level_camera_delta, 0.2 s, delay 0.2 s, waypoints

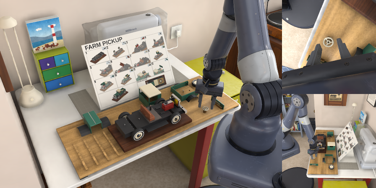R 285 771 916, 0 100 0, -97 0 24, 42. Camera 822, 0 61 79, 100 0 0

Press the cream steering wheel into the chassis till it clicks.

R499511494
